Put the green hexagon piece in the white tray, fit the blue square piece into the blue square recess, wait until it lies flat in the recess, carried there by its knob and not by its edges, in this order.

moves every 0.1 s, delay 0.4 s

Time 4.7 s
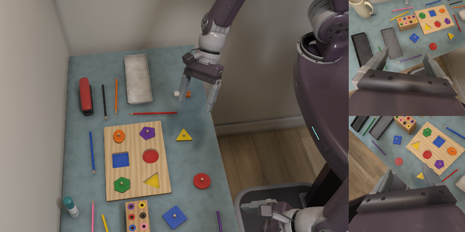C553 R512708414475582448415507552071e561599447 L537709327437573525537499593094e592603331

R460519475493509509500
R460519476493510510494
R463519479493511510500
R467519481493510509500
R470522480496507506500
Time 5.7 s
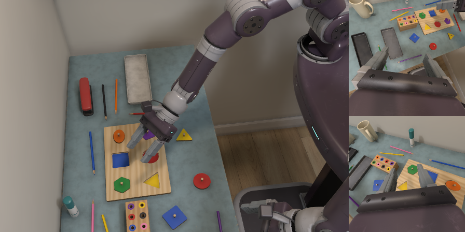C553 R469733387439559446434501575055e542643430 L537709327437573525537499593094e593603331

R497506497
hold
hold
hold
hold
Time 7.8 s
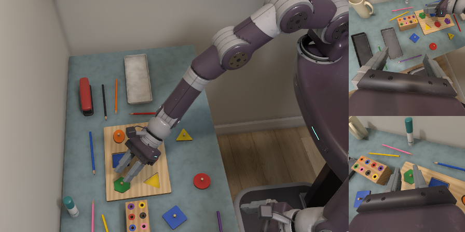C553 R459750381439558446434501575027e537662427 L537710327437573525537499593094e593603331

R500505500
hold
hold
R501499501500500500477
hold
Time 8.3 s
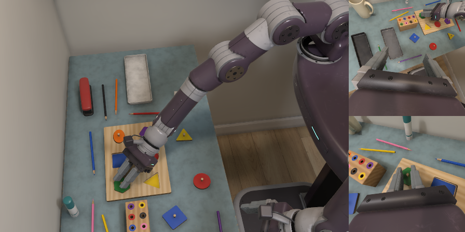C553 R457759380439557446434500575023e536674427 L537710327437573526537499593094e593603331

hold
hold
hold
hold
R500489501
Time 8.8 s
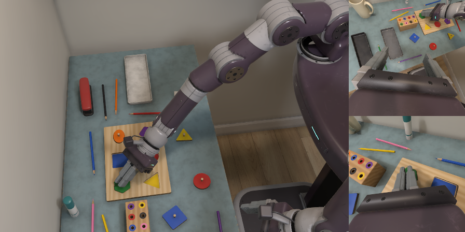C553 R457759380439557446434500575007e536674427 L537710327437573526537499593094e593603331

R500479502
R501471509
R502470518500501500500
R502479533500505499500
R502491546500508499500
R502497552499509500500
R502499553499509500500
R503499554500508500500
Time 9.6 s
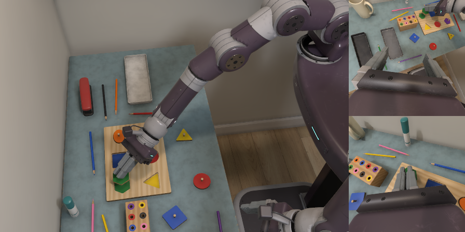C553 R457748386437557447435500576007e536660430 L537710327437573526537499593094e592603331

R503500554501508500500
R502499554500509500500
R503500554500509500500
R503500554500509500500
R502500554500509500500
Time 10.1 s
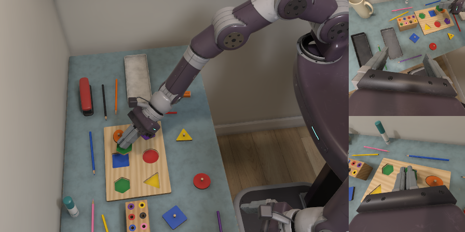C553 R458747414430557457448501585007e537656444 L537710327437573526537499593094e592603331

R503499554500509500500
R503499554501508500500
R503499554501508500500
R503499553500509500500
R502499553500509500500
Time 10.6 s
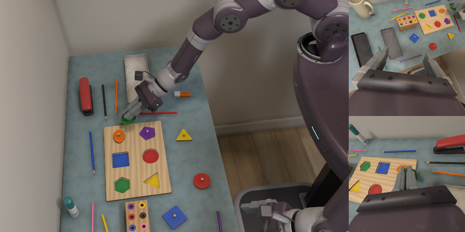C553 R458747442424557468462501592007e539655458 L537709327437573526537499593094e592603331

R502500553500509500500
R503500552500509500500
R503500550501509500500
R503504542501507500500
R503508532500505500500
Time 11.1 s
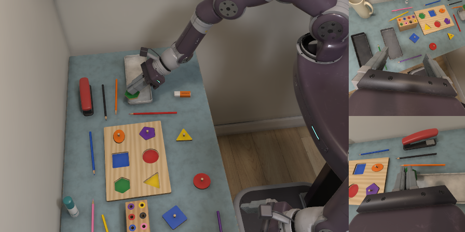C553 R459747468421557479475501597007e541655470 L537709327437573526537499593094e592603331

R502512519500503500500
R501514509
R501509502
hold
hold
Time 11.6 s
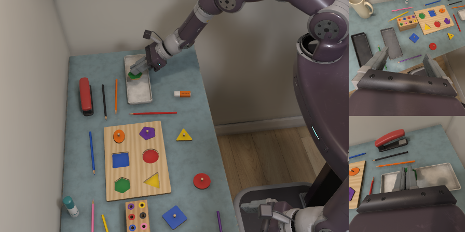C553 R461750494419558490488501599007e543661482 L537709327437573525537499593094e592603331

hold
hold
hold
hold
R501499499
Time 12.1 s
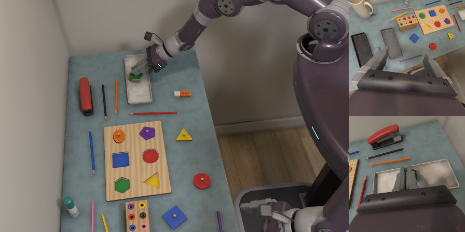C553 R461753495419558490489501599007e543663482 L537709327437573525537499593094e592603331

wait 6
R501506499
R502514499
R502515500
R501510501
R501504500
hold
hold
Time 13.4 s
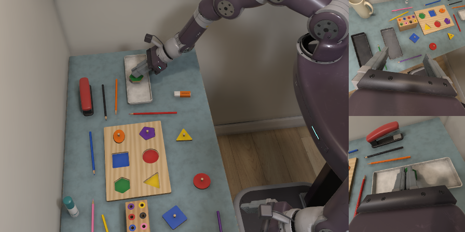C553 R461757494419558490489501599007e543668482 L537709327437573525537499593094e592603331

hold
R501500500500500500528
hold
hold
hold
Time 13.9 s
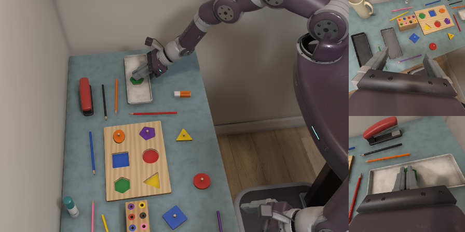C553 R461759495419558490489501599007e543669482 L537709327437573525537499593094e592603331

hold
R501499499
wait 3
R504486500500500500506
R507474498500500500514
R508470484501497500500
R510475467501494500504
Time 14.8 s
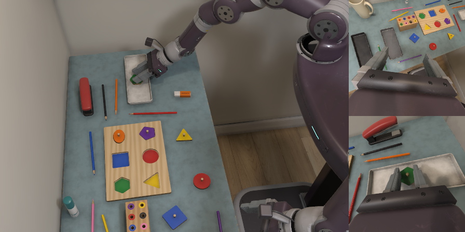C553 R461760495419558490489501599035e543670482 L537709327437573525537499593094e592603331

R510484454500492500500
R510493447500491500500
R510498443500490501500
R510498443500489501500
R511498443500489500500e496493477
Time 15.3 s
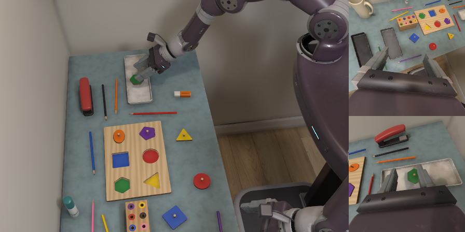C553 R465748486419558487484500599053e544655477 L537709327437573525537499593094e592603331

R512498443500489500503e495492476 Le500499499
R513497443499488500500
R514498443499488500500
R514498444500488500500
R515498445500488500500
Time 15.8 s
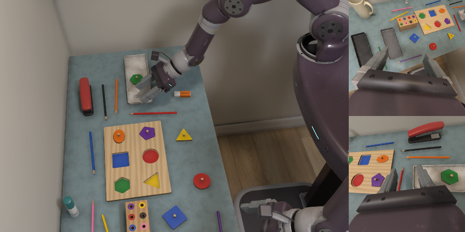C553 R470748459422558475469499595053e543652466 L537709327437573525537499593094e592603331

R516497444499487500500
R517497445499487500500
R518498445499487500500
R519498446500487500500
R520498446500487500500
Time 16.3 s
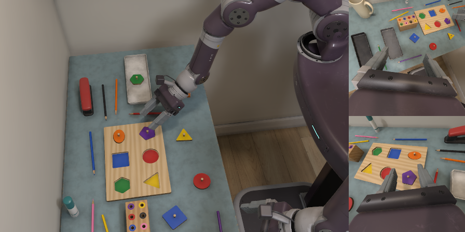C553 R477747426430558458448499585056e543649449 L537710327437573525537499593094e592603331

R521497446499487500500
R522497447499487500500
R522498448499487500500
R522498448500487500500
R522498451500488500500
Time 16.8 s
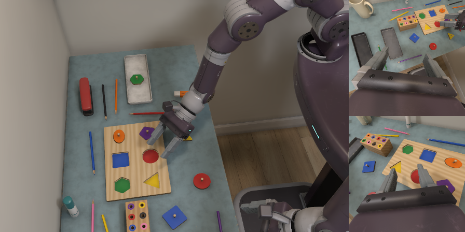C553 R487747397442559444430499572056e545648434 L537710327437573525537499593094e592603331

R520500458499489500500
R516503467499490500500
R510507479
R505510489
R503507497
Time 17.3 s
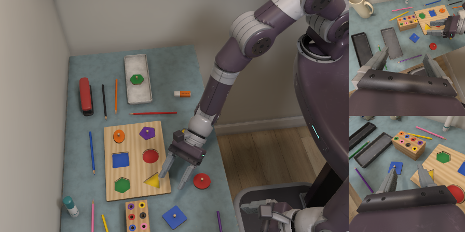C553 R497746372454559433417500556056e548649423 L537710327437573525537499593094e592603331

hold
hold
R501499500
hold
hold
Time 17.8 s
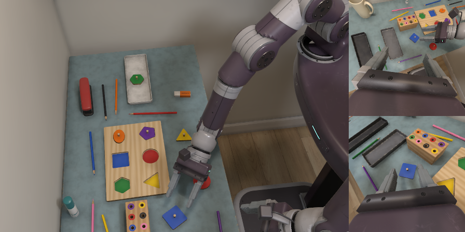C553 R502750362460559429413500549056e549653417 L537710327437573526537499593094e592603331

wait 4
R501499502
R501499503
hold
hold
hold
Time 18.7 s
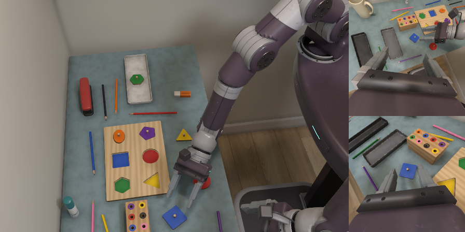C553 R502750361460558429413500549056e549653417 L537710327437573526537499593094e592603331

R497505492500499500484
R493512484500499500472
R492516484
R493516487499500501496
R496514492
R498511497
